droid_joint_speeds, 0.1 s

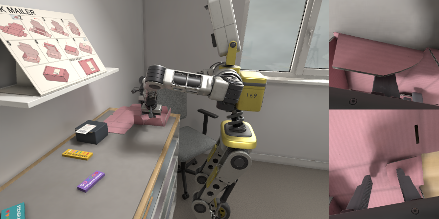R joints 65 25 -63 73 -111 94 40, 532 -138 38, 0 10 -99, 2 -99 -10, 46. L joints 101 11 -126 89 -63 34 151, 442 -48 29, 1 -42 -91, 100 1 1, 0. Torso joints 431. Base. Camera 136 1031 543, 20 -91 -37, -98 -22 1

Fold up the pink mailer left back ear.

[-0.02, -0.01, -0.01, -0.01, -0.01, -0.02, 0.00, 0.59, -0.01, 0.00, 0.01, -0.01, 0.01, 0.01, -0.01, 1.00, -0.001, 0.000, 0.000, 0.00]
